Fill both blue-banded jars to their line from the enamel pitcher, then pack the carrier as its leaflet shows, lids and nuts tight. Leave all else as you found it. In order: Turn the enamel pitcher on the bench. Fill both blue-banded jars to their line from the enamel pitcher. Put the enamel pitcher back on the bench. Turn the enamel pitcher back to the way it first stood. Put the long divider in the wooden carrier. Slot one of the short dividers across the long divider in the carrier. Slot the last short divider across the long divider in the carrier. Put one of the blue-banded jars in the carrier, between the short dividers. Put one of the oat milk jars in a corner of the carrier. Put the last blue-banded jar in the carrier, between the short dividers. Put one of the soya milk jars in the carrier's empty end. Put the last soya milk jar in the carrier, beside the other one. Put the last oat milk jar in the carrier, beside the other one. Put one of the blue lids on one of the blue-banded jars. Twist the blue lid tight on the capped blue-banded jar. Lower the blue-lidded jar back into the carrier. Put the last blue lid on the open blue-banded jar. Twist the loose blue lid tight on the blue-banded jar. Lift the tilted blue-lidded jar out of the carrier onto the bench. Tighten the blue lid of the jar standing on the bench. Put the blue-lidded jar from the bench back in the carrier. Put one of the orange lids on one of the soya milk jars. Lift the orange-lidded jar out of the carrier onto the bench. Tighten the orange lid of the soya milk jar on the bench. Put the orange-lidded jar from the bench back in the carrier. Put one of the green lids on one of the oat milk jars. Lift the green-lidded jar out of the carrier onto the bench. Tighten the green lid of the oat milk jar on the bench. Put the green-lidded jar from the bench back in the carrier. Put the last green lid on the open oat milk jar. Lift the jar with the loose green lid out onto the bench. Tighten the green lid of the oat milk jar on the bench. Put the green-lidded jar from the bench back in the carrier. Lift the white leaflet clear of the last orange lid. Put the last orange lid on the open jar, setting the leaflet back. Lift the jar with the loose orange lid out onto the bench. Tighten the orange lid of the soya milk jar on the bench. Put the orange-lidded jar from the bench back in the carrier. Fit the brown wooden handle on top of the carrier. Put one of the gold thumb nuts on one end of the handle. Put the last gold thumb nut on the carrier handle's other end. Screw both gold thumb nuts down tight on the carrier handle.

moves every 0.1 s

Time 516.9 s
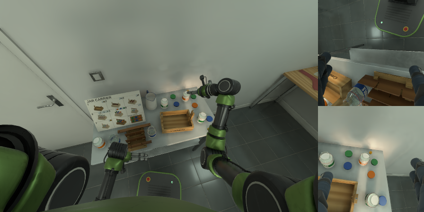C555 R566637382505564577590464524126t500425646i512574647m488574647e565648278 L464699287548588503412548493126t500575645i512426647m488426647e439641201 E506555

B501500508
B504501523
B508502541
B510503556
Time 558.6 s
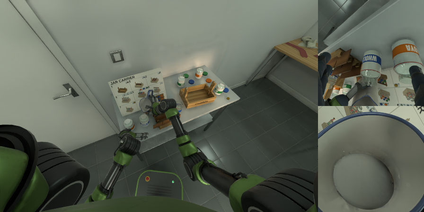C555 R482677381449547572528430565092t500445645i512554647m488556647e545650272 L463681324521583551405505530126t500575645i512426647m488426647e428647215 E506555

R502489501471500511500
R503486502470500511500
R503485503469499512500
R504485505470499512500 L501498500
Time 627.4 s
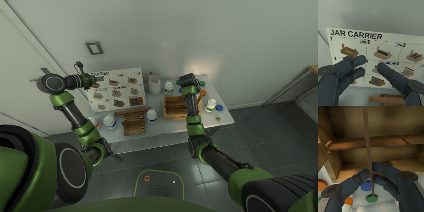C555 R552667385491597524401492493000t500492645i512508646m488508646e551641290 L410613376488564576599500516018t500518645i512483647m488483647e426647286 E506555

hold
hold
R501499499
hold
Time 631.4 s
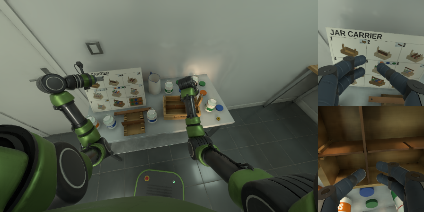C555 R550671385489597522401492488017t500482646i512517646m488516646e550642289 L410613376488564576599500516018t500518645i512483647m488483647e426647286 E506555

R456454496498461501500
R449447495498455501500
R447445493499453501500
R446447491500453501500
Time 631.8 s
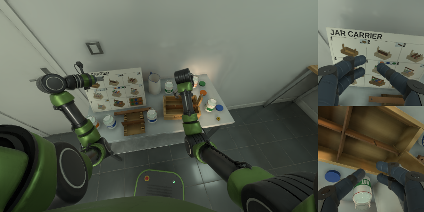C555 R534654384480597512418490443017t500482646i512517646m488517646e546639292 L410613376488564576599500516018t500518645i512483647m488483647e426647286 E506555

R445453489502453501500
R443467486502453501500
R442482482503454501500
R449496482502461502500
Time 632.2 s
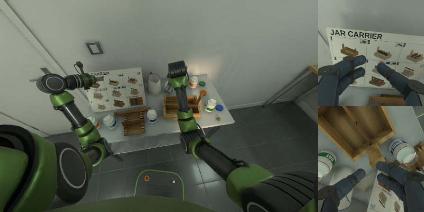C555 R514642379476597501461491408017t500482646i512517646m488517646e541636295 L410613376488564576599500516018t500518645i512483647m488483647e426647286 E506555

R460504485502470502500
R477506490501482502500
R490504495
hold
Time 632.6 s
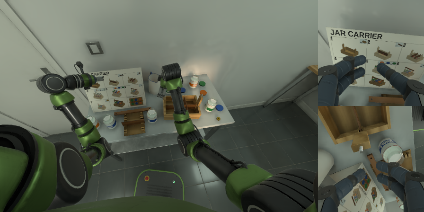C555 R503643375475597496488493401017t500482646i512517646m488517646e539637293 L411613376488564576599500516018t500518645i512483647m488483647e427647286 E506555

hold
hold
B499501501
B493505510
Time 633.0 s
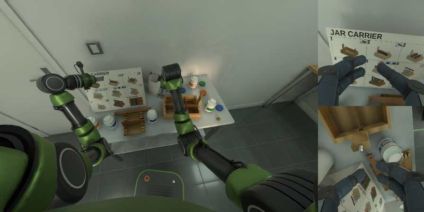C555 R503643375475597496488493401017t500482646i512517646m488517646e539637293 L411613376488564576599500516018t500518645i512483647m488483647e426647286 E506555

B481513525
B468521543
B457528555
B452531562
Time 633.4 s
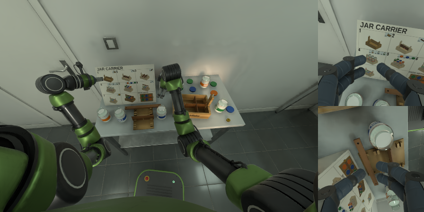C555 R502643374474597496488492401017t500482646i512517646m488517646e537637291 L410613374487564575599500516018t500518645i512483647m488483647e425647284 E506555

B453531560
B460526553
B471519539
B485509521
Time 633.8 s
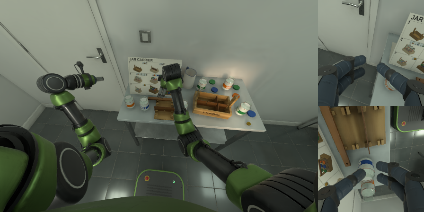C555 R505643376475597496487493401017t500482646i512517646m488517646e542637295 L412613376488564576599499516018t500518645i512483647m488483647e429647288 E506555

hold
hold
hold
hold
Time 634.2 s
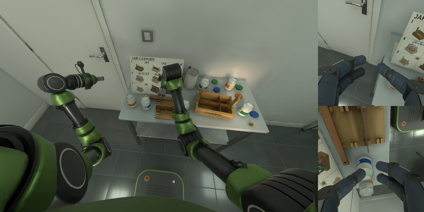C555 R503644375474597496487492401017t500482646i512517646m488517646e538637292 L411613376488564575599500516018t500518645i512483647m488483647e425647286 E506555

hold
hold
hold
hold
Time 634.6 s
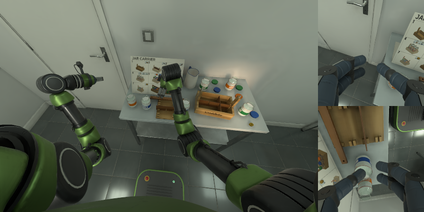C555 R503643375475597496488493401017t500482646i512517646m488517646e539637294 L411613376488564576599500516018t500518645i512483647m488483647e427647287 E506555

hold
hold
hold
hold
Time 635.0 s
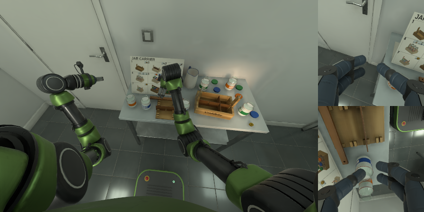C555 R503643375475597496488493401017t500482646i512517646m488517646e539637293 L410613376488564576599500516018t500518645i512483647m488483647e426647286 E506555

R503512498501499497500t500497500i500503500m500504500
R505528499502499492500
R508551499503498486500
R509564498504498483500
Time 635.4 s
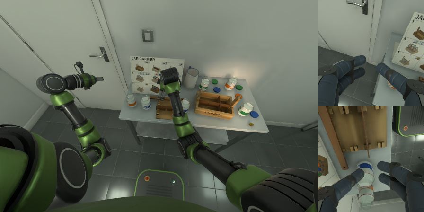C555 R504651375482598497488495401023t500480646i512519646m488520646e539640290 L411613376488564576599500516018t500518645i512483647m488483647e426647286 E506555

R508562497504497483500
R507549497503498486500
R505528498
R503513499501499496500
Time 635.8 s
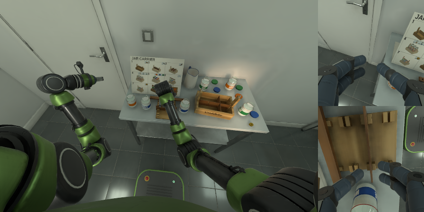C555 R507670375499600500490500400024t500479646i512520646m488520646e539644283 L411613376488564576599500516018t500518645i512483647m488483647e426647286 E506555

hold
R501499499501500500500
hold
hold
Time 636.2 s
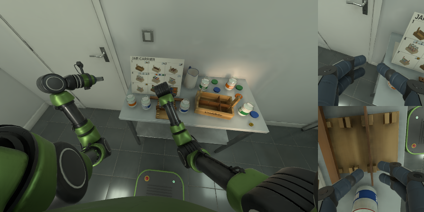C555 R507670375500600501491501400024t500479646i512520646m488520646e539644282 L411613376488564576599500516018t500518645i512483647m488483647e426647286 E506555

R501506499
R501513500t500503500i500497500m500497500
R501519500t500504499i500498500m500498500
R501520499t500502500i500498500m500498500
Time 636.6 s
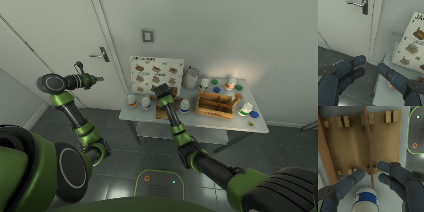C555 R507674375500600501491501400020t500481646i512518646m488519646e539644282 L411613376488564576599500516018t500518645i512483647m488483647e426647286 E506555

R501519498t500503499i500498500m500498500
R501516498t500507498i500495499m500495499
R501510499t500499500i500499500m500499500
hold
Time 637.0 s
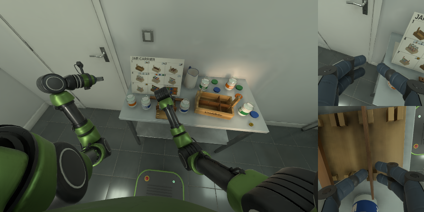C555 R507680375500600501491501400012t500486644i512515646m488516646e540645280 L411613376488564576599500516018t500518645i512483647m488483647e426647286 E506555

Rt500496501i500502501
Rt500503501i500497501m500497501
Ri500496500
Rt500505500i500494500m500495500
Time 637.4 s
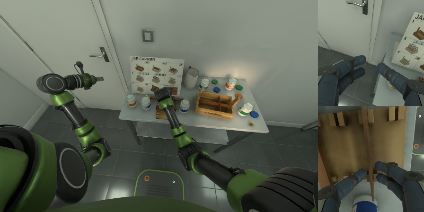C555 R507680375500600501491501400012t500485646i512514647m488515647e540645280 L411613376488564576599500516018t500518645i512483647m488483647e426647286 E506555

Rt500506500i500494500m500494500
Rt500506500i500495500m500494500
Rt500505500i500494500m500495500
Rt500501500i500499500m500494500
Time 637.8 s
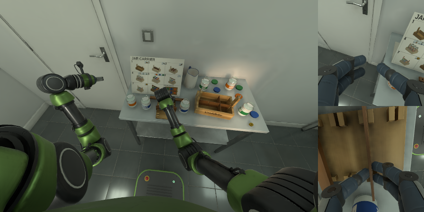C555 R507680375500600501491501400002t500490646i512509647m488509647e540645280 L411613376488564576599500516018t500518645i512483647m488483647e426647286 E506555

Rt500504498i500497498m500497498
Rt500508496i500494497m500495497
Rt500512494i500491496m500493496
hold
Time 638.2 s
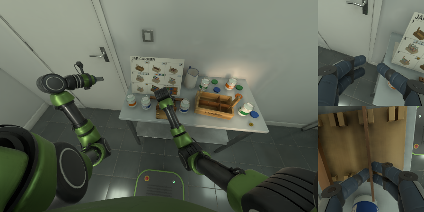C555 R507680375500600501491501400000t500491645i512508647m488508646e540645280 L411613376488564576599500516018t500518645i512483647m488483647e426647286 E506555

hold
R501489499m500492497
R501478499500502501500
R505467498498508502500
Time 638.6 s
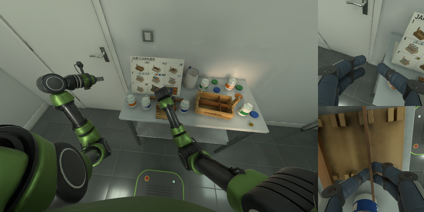C555 R507678375500600501490501400000t500492645i512508647m488508646e539645281 L411613376488564576599500516018t500518645i512483647m488483647e426647286 E506555

R512462497496516504500
R524454498493526504500
R536448499493533504500
R547444504495534501500
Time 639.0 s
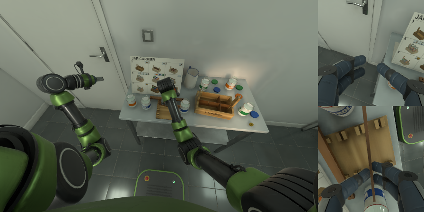C555 R514663375495600496465494406000t500492645i512508647m488508647e539642287 L411613376488564576599500516018t500518645i512483647m488483647e426647286 E506555

R554446508498530499500
R559450514502525498500
R561454519505521497500
R563459523509518497500
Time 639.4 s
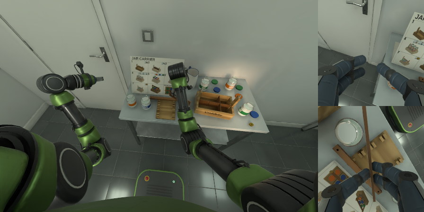C555 R532646379494600499437495422000t500492645i512508647m488508647e543636296 L411613376488564576599500516018t500518645i512483647m488483647e426647286 E506555

R565462524511518497500
R567466522512520498500
R569468519511523499500
R572473515509528500500
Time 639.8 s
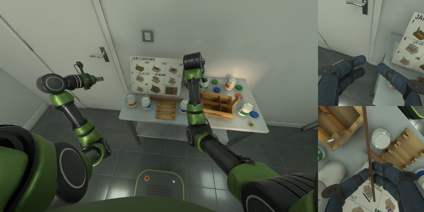C555 R555634388498599512421506439000t500492645i512508647m488508647e550632302 L410613376488564576599500516018t500518645i512483647m488483647e426647286 E506555

R574480510506531501500
R574496507502532502500
R570515506498529503500
R561537506494522504500
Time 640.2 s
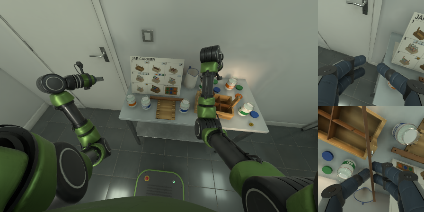C555 R580631392501599516404505472000t500492645i512508647m488508647e560628307 L410613376488564576599500516018t500518645i512483647m488483647e426647286 E506555

R550553505491515504500
R539561505489510505500
R530562504488507506500
R519553502491505505500
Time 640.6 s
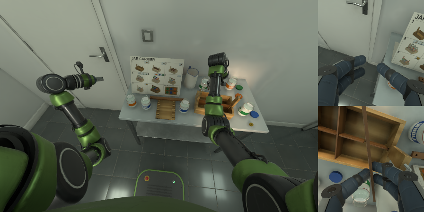C555 R594650393496600504401497487000t500492645i512508647m488508647e567625309 L410613376488564576599500516018t500518645i512483647m488483647e426647286 E506555

R510540500
R503523499t500509496i500491496m500492496
hold
hold
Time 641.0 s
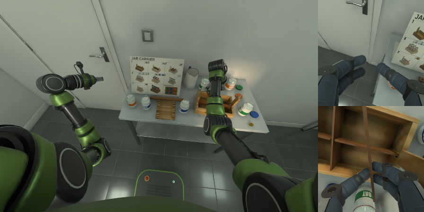C555 R597661394494600500401494489000t500492645i512508647m488508646e569625309 L410613375488564576599500516018t500518645i512483647m488483647e426647286 E506555

hold
hold
R501503499499500500500
R501507499499501501500
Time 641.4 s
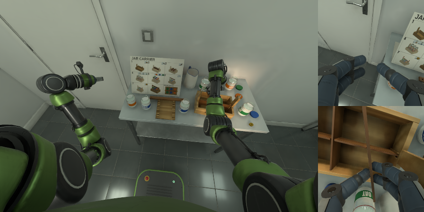C555 R597661394494600500401494489000t500492645i512508647m488508646e569625309 L410613375488564576599500516018t500518645i512483647m488483647e426647286 E506555

R501510499498501501500
R501510499499502501500
R502507499499506501500
R503504498500511501500
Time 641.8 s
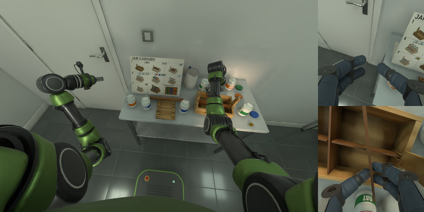C555 R597665394493600498401493492000t500492645i512508647m488508646e569624309 L410613375488564576599500516018t500518645i512483647m488483647e426647286 E506555

R504501498500515500500
R505500498500517500500
R505500498500516500500
R504500499500515500500
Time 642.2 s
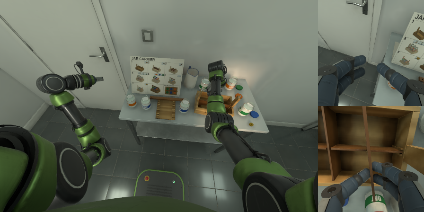C555 R599666394492600500401492510000t500492645i512508647m488508646e570622311 L410613375488564576599500516018t500518645i512483647m488483647e426647286 E506555

R503503498500512500500
R503504498500510500500
R502504498500506500500
hold
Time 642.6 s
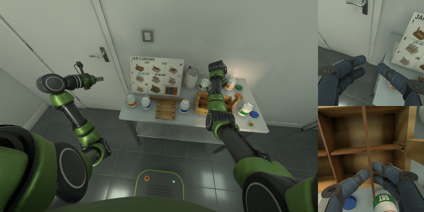C555 R599667393492600500403492523000t500492645i512508646m488508646e571620312 L410613375488564576599500516018t500518645i512483647m488483647e426647286 E506555

R500500499500501500500
hold
hold
R500506498
